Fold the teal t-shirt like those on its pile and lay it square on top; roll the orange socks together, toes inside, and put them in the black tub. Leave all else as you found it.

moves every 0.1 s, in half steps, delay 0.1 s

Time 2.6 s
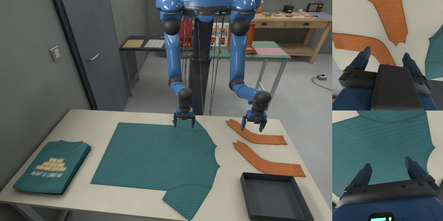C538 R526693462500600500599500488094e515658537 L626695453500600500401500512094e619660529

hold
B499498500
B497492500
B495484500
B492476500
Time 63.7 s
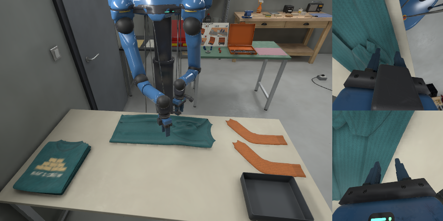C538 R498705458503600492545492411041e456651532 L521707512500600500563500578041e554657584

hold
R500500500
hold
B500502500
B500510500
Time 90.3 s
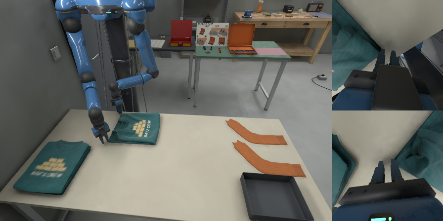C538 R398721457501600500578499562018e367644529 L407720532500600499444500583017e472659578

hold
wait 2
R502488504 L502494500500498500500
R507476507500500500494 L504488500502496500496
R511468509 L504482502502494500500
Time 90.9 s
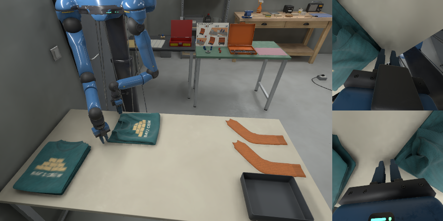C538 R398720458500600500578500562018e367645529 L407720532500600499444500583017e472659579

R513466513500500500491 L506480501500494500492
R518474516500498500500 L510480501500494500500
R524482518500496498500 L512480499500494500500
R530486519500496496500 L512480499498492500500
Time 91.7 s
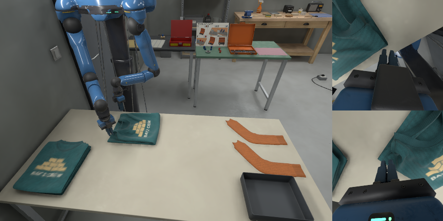C538 R408711465503600500576497565008e369648536 L412711531498600499435500576009e474657583

R534500525500496496500 L519484492496494502491
R528504522500494498500 L519488492498494502500
R524508518500494498500 L517490492498494502500
R517510514500496498500 L516492495498496502500
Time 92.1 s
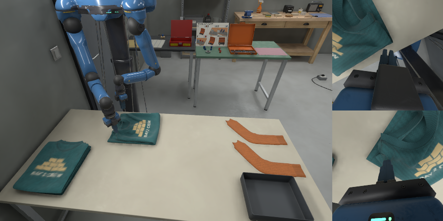C538 R416711471506600500573495568000e370649539 L416708530496600497432500573000e476656587

R513510513500496500500 L512494495498496502500
R507506507 L508498497
hold
hold
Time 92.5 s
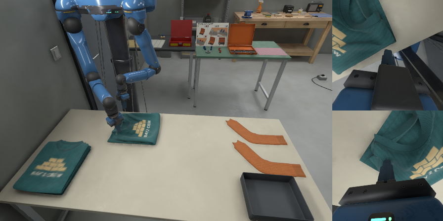C538 R419713473507600500571495570000e371649540 L419707528495600495430500571000e476655590

hold
R498510498500502500500
R496522496500504502500
R493526495500504504500
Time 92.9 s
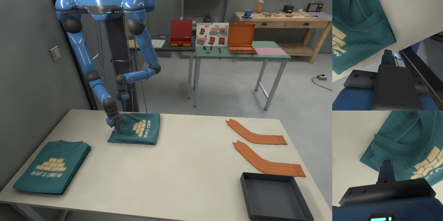C538 R419715473506600500572495570000e371649540 L419707528495600495430500571000e476655590

R491522493500504504500
R487518489500504504500
R483516487500506504500
R476512484500506504500
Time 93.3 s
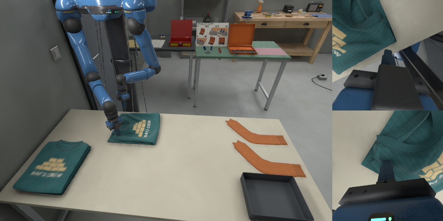C538 R416720471503600500574497567000e372648538 L419707528495600495430500571000e476655590

R472508482500504504500
R470504481500504504500
R470504481498506502500
R472502480
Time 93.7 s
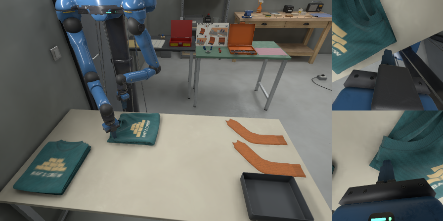C538 R410722467501600501577499564000e371647535 L419707528495600495430500571000e476655590

R470502481500504500500
R470500479500504502500
R472500478500504502500
R474500480500504500500
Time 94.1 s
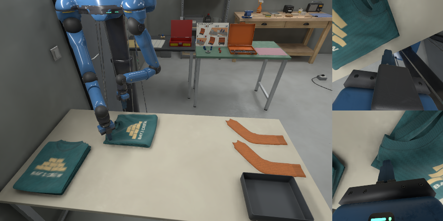C538 R404722463500600500579500562000e369646533 L419707528495600495430500571000e476655590

R474502482500504500500
R474502484500504500500
R476500484
hold
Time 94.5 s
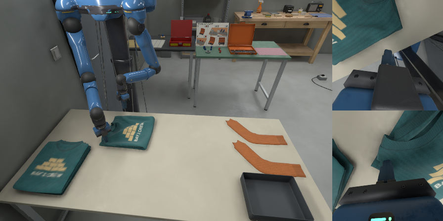C538 R398722459500600500580499559000e367645530 L419707528495600495430500571000e476655590

R496500496
hold
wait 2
R500488500500506500510 L495500492500496500510
R502474500500510500508 L490500483500490498512
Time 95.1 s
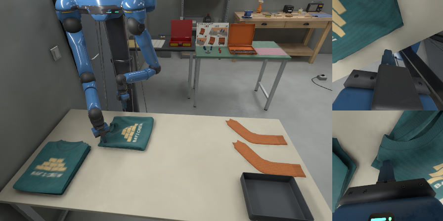C538 R397722458500600500580500559000e367645529 L419707528495600495430500571000e476655590

R502470502500512500500 L490498479502486498500
R502472502500514502511 L488498479502484500519
R502478502500514502500 L488500477502484500500
R504482502500516500509 L488500477502482498509
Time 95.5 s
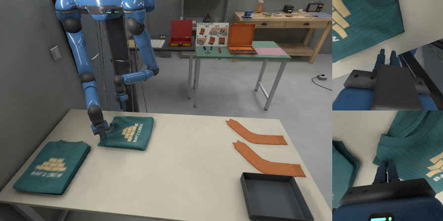C538 R397716458500600500586500552010e366646531 L417707524496600496423500564019e472657586

R504488502500522500500 L488500475500480498500
R504494502500526500517 L486500475500480500509
R504494502500526500500 L488500475502480500500
R504494502500526500509 L488500475502480498507
